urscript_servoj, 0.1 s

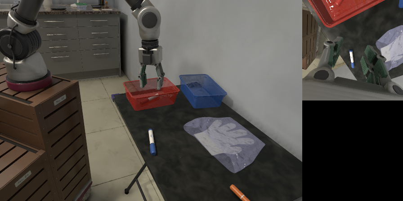R joints 69 27 108 -5 40 110, 379 -625 185, -2 -11 -99, 7 -99 11, 58. Camera -345 -890 562, 81 29 -51, 37 -93 6
servoj([1.2105, 0.4629, 1.8811, -0.0799, 0.7027, 1.9191])
rq_move(124)

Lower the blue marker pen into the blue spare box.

servoj([1.2624, 0.5216, 1.8932, -0.2934, 0.6660, 1.9219])
